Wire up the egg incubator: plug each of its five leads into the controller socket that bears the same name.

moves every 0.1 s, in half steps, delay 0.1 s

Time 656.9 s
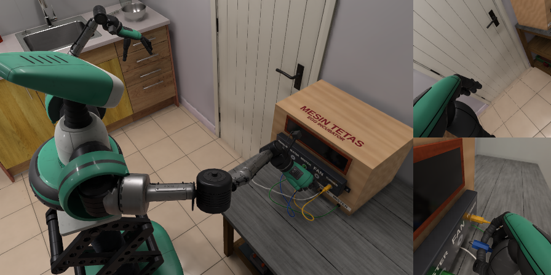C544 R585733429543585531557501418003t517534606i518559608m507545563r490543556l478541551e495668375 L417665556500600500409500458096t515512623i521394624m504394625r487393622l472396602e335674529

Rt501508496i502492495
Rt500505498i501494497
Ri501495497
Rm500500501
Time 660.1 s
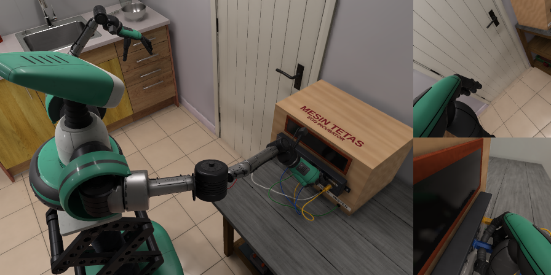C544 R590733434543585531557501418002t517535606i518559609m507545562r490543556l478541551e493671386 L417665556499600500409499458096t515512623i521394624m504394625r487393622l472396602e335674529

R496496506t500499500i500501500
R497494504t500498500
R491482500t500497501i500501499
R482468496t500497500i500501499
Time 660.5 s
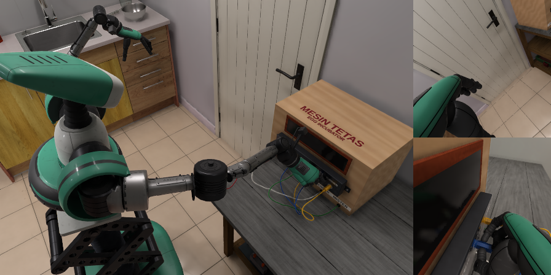C544 R590733434543585531557501418005t517534606i518562610m507545562r490543556l478541551e493670384 L417665556500600500409499458096t515512623i521394624m504394625r487393622l472396602e335674529

R467464501500502500500t500494501i499505498m500499502r500499501l500499501
R451470509m500499506r500499502l501498503
R431484528t501497500r500498506l501498505
R415494540m500500506r500499504
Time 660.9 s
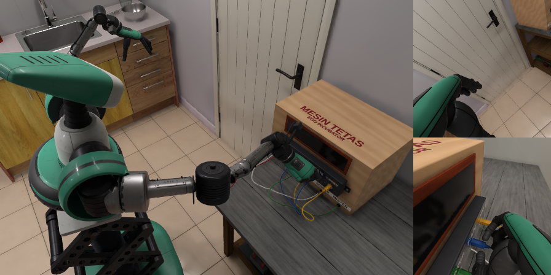C544 R582726435544584531557501418012t517528607i517567608m507544566r490542558l479540553e495664377 L416665556500600500409500458096t515512623i521394624m504394625r487393622l472396602e335674529

R407498546500502500500t500499500i500499500m500500506
R402496546t500499500i500499500r500500502l500500502
R402496546501502502500m500500503
R403496548501502502500r500500502l500500502
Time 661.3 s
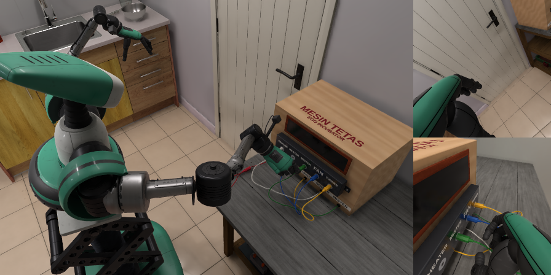C544 R563725445544584530556501417013t517527607i517567608m507544573r490541562l479539557e495662377 L416665556500600500409499458096t515512623i521394624m504394625r487393622l472396602e335674529

R403498548r500500502l500500502
R403498548498502501500r500500502
R403498548498504501500r500500502
R406502549
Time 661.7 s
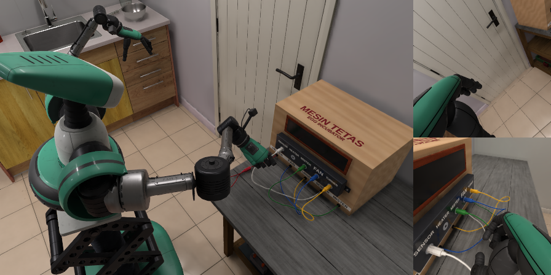C544 R543724455545585529554500416013t517527606i517567608m507544574r490541565l478539559e494662383 L417665556500600500409499458096t515512623i521394624m504394625r487393622l472396602e335674529

R414520543500502500500r500499501
R427544537500502500500
R453572521
R480588510500502500500
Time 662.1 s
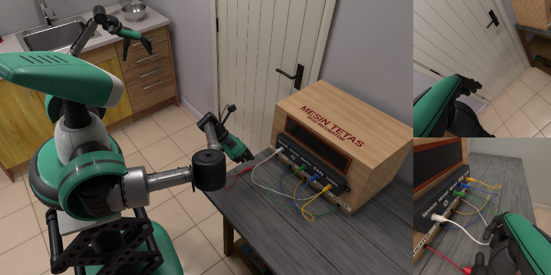C544 R526730463545584529553500415013t517527606i517567608m507544574r490540566l478539559e491668392 L416665556500600500409500458096t515512623i521394624m504394625r487393622l472396602e335674529

R495592503
R497586499
R499566498
R499544498500502500500
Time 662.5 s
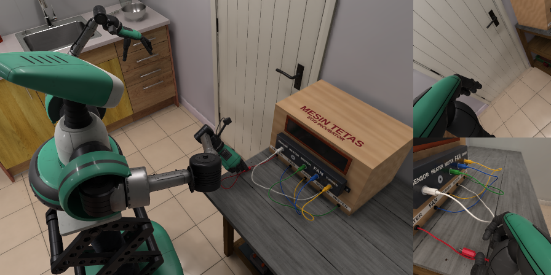C544 R525749464546585528552500415013t517527606i517567608m507544574r490540566l478539559e488677396 L417665556500600500409500458096t515512623i521394624m504394625r487393622l472396602e335674529

R500520500
R500508500
hold
hold
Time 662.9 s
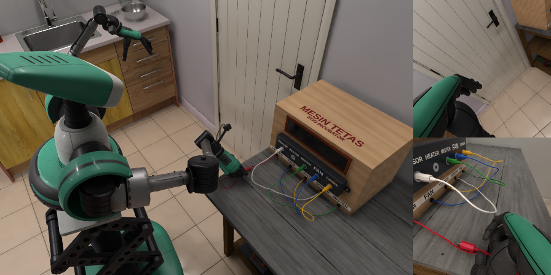C544 R525753464546584528551500414013t517527606i517567608m507544574r490540566l478539559e487678397 L416665556500600500409500458096t515512623i521394624m504394625r487393622l472396602e335674529

R512506505501500502500t500503500i500497500
R524512513t500503499i500498499
R525518514t500502500i500498500
R519520511t500501499i500498499
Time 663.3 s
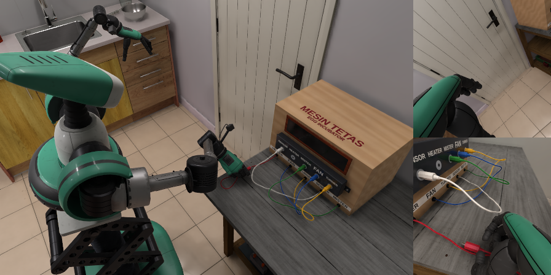C544 R528755466545585528551501414010t517530606i518565607m507544574r490540566l478539559e487679399 L416665556500600500409500458096t515512623i521394624m504394625r487393622l472396602e335674529

R510522506t501503499i501495499m500500498r500501498l501500498
R506520504t500503500i500496500m500500501r500501500l501500501
Rt500503501i500496501r500500501
Rt500503501i501496501l500500501
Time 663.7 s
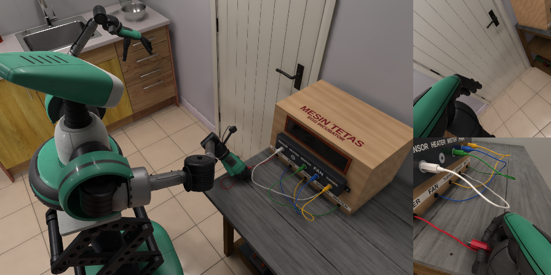C544 R530760467545585528551501414005t518532606i518561607m507544574r490541565l479539559e484682402 L416665556500600500409500458096t515512623i521394624m504394625r487393622l472396602e335674529

Rt500499500i500499500
Rt500504498i501495498m500500498r500500498l500500498
Rt500508496i501492496m500500497r500500497l501500497
Rt501509496i502491496m500500497r500500497
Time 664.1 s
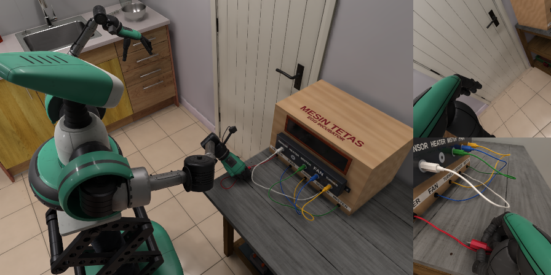C544 R530760467545585528551501414003t518533606i518559608m507544573r490540565l479539558e484682402 L416665556500600500409500458096t515512623i521394624m504394625r487393622l472396602e335674529

R500500500t501509496m500500497r500500497l501500497
Ri502491495m500500497r500500497
R500498500m500500497r500500497l500500498
R493482499i501490495m500500497r500500497l500500498
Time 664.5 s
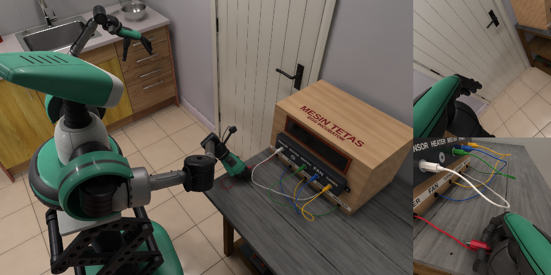C544 R530759467545585528551501414002t518534606i520559608m507544569r490540561l479539555e484682402 L416665556500600500409500458096t515512623i521394624m504394625r487393622l472396602e335674529

R485460501500498500500
R484432499m500500497r500501497l500501498
R488412499
R501398497500498500500m500500497
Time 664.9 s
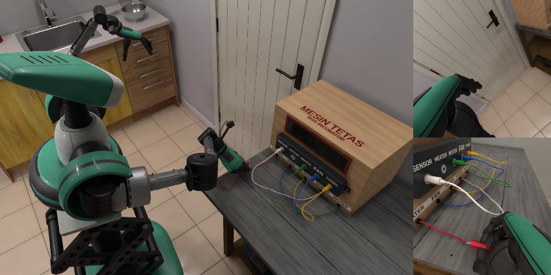C544 R527747467545585528552501415002t518534606i519559608m507544565r491541558l479540552e488675398 L416665556500600500409500458096t515512623i521394624m504394625r487393622l472396602e335674529

R515398495r499501499l500501499
R539414480500498500500
R561438465500498500500m500501499r500501499l500501499
R579466452
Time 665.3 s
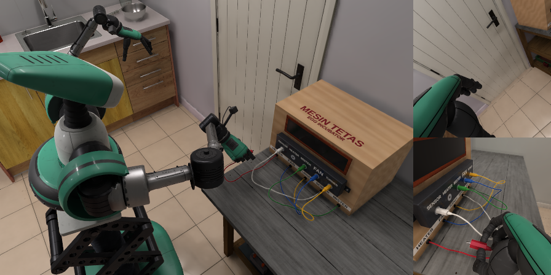C544 R534729463544585529554501416003t518534606i519559608m507544563r490542557l478541551e492665391 L416665556500600500409500458096t515512623i521394624m504394625r487393622l472396602e335674529

R587490446500498500500
R592510447500498500500r499501499
R593520458500498500500
R585526478500498500500
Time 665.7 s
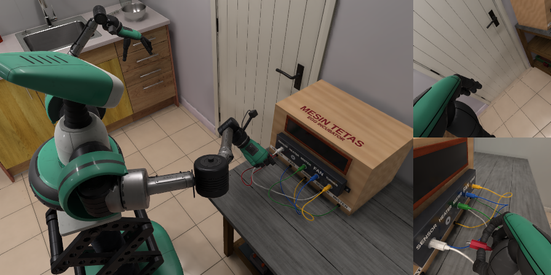C544 R553730453544585530555501416003t518534606i519559608m507545563r490543556l478541551e494665383 L416665556500600500409500458096t515512623i521394624m504394625r487393622l472396602e335674529

R573524495
R555516508
R539508512
R521502510
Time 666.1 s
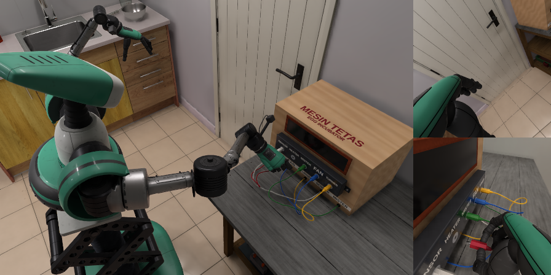C544 R566734453543585530555501417003t518534606i519559608m507545563r490543556l478541551e493668388 L417665556500600500409500458096t515512623i521394624m504394625r487393622l472396602e335674529

hold
hold
hold
R507500505500502500500
R513498512498506501500
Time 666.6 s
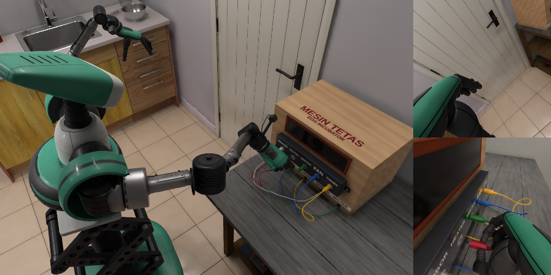C544 R567734453544585530555501417003t518534606i519559608m507545563r490543556l478541551e492669390 L416665556500600500409500458096t515512623i521394624m504394625r487393622l472396602e335674529

R513498513498506501500
R510498511
R511498508
R510496506
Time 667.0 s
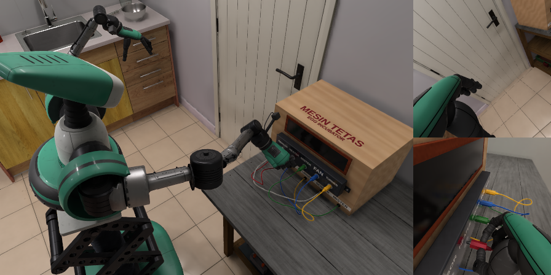C544 R569734455544585528553501415003t518534606i519559608m507545563r490543556l478541551e490670395 L417665556500600500409499458096t515512623i521394624m504394625r487393622l472396602e335674529

R507498505
hold
hold
hold
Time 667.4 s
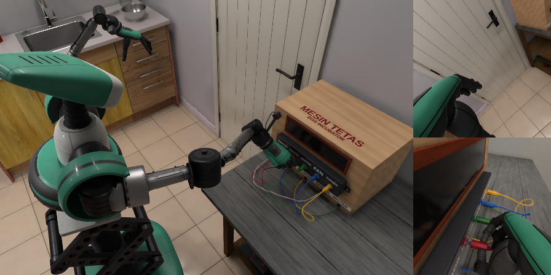C544 R570733456544585528552501415003t517534606i519559608m507545563r490543556l478541551e489670397 L416665556500600500409500458096t515512623i521394624m504394625r487393622l472396602e335674529

R504498503
hold
R504498504t502511495i501489494
R509500509t503517491i502483490
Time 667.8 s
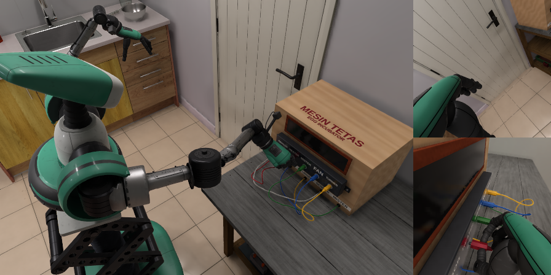C544 R570733456544585528552501415003t517534606i519559608m507545563r490543556l478541551e489670397 L416665556500600500409500458096t515512623i521394624m504394625r487393622l472396602e335674529

R512500514t504518490i503483489
R515498517i504482488
R516498519
R512500514
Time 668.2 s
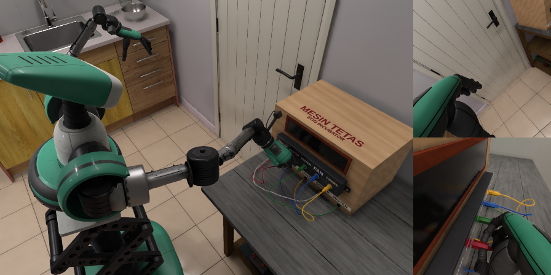C544 R572733457544585528552501415002t515535605i518559608m507545563r490543556l478541551e487672401 L416665555500600500409500458096t515512623i521394624m504394625r487393622l472396602e335674529

hold
hold
hold
R503498505
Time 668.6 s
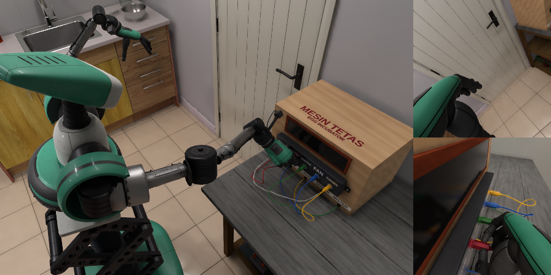C544 R572733457544585528552501414002t514535605i518559608m507545563r490543556l478541551e487672401 L416665555500600500409500458096t515512623i521394624m504394625r487393622l472396602e335674529

R496498500
R495500498
hold
hold
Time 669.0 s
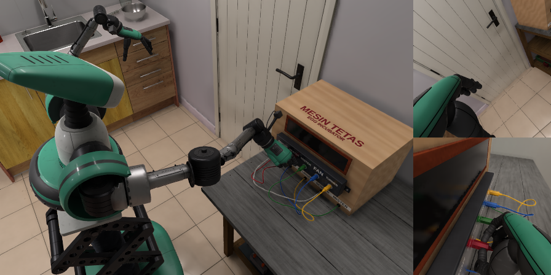C544 R571733457544585528553501415002t516535606i518559608m507545563r490543556l478541551e489671399 L417665556500600500409499458096t515512623i521394624m504394625r487393622l472396602e335674529

hold
hold
R499498503t502514493i503486492
Rt501505498i501495498
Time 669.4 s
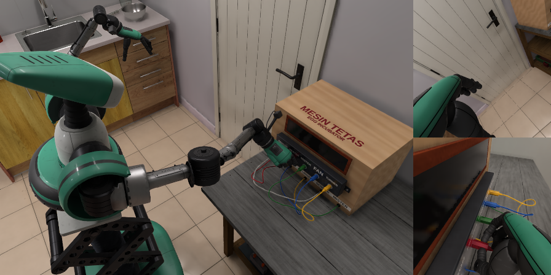C544 R571734457544585528553501415002t516535606i518559608m507545563r490543556l478541551e489671399 L417665556500600500409500458096t515512623i521394624m504394625r487393622l472396602e335674529

Rt500499500i500501500
R500494500i500500499
R494482496t500499500i500501500
R486468489t500498501
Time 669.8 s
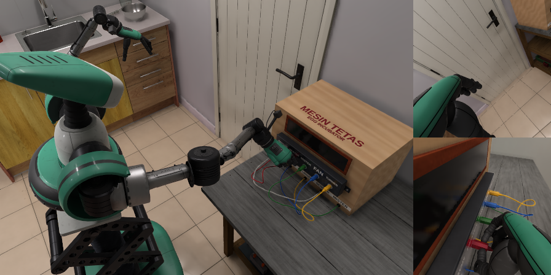C544 R571732457544585528553501415004t516534606i518561609m507545563r490543556l478541551e489670398 L417665556500600500409499458096t515512623i521394624m504394625r487393622l472396602e335674529

R472460480t500495501i499505500m500500501r500500501
R462458470t500489500i499510499m500499505r500497503l501498503
R444460459t500492499i499510499m500498507r500498506l501498505
R430462450t500494500m500499507r500499504
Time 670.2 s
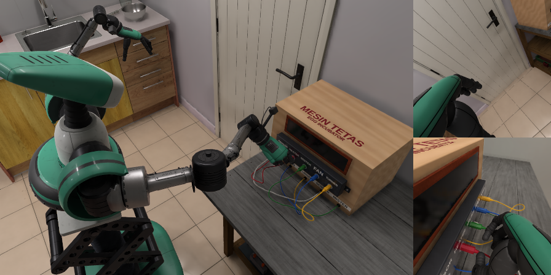C544 R563723452544585528553501415017t516524606i517570608m507544568r490540559l479540554e494663385 L416665556500600500409499458096t515512623i521394624m504394625r487393622l472396602e335674529

R426464445t501498500i500502500m500500506r500500503
R432468449r500500502l500500502
R446476460r500500502
R462484474r500500502l500500502
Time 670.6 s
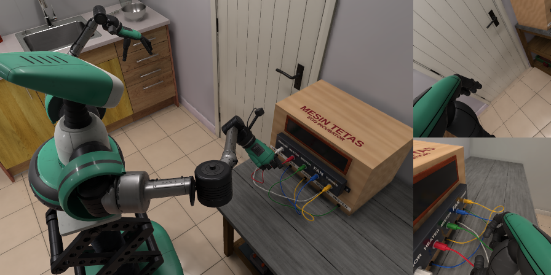C544 R549717442545585529553501415020t517523606i517572608m507544573r490540563l478539557e496657370 L416665556500600500409500458096t515512623i521394624m504394625r487393622l472396602e335674529

R482492487r500500502
Rm500500501r500500502l501500502
Rr500500502
hold
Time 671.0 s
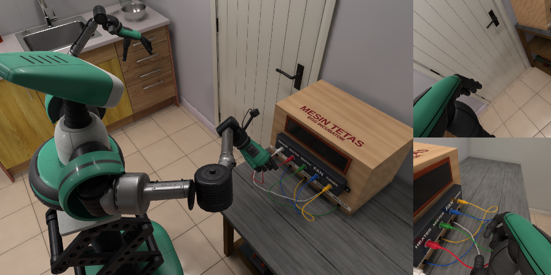C544 R546716440544585528553501415020t517523606i517572608m507544574r490540565l479539559e496656368 L417665556500600500409499458096t515512623i521394624m504394625r487393622l472396602e335674529

hold
hold
hold
hold
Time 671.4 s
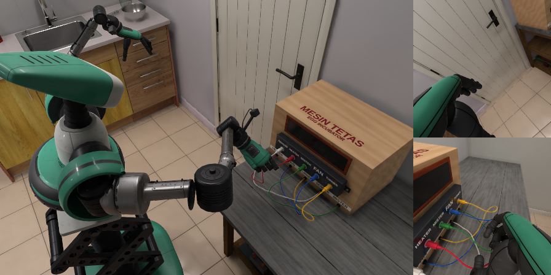C544 R546716440544585528553501415020t517523606i517572608m507544574r490540566l479539559e496656368 L416665556500600500409500458096t515512623i521394624m504394625r487393622l472396602e335674529

hold
hold
hold
hold
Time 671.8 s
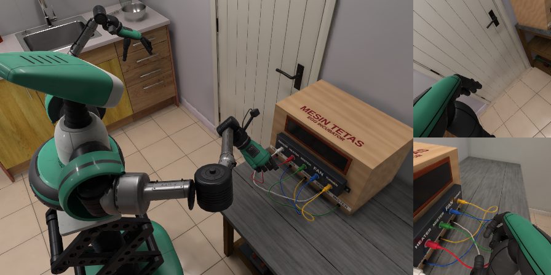C544 R546716440544585528553501415020t517523606i517572608m507544574r490540566l479539559e496656368 L417665556500600500409500458096t515512623i521394624m504394625r487393622l472396602e335674529

done
